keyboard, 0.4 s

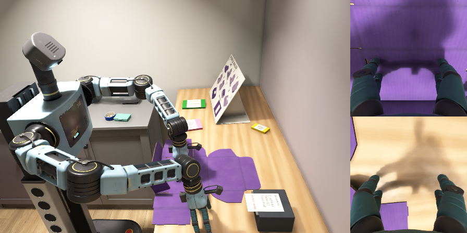R 30 765 586, 20 97 -16, -9 -15 -98, 112, tips 18 -66 131, 19 66 131, -19 66 131, -19 -67 131. L -38 779 872, 2 100 0, -7 0 -100, 112, tips 19 66 131, 19 -66 131, -19 -66 131, -19 67 131. Base. Camera 1643, -5 51 86, 100 9 0

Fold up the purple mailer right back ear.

R> r13 w15 i1 L> x11 index 0 -1 1 ring 0 -1 0
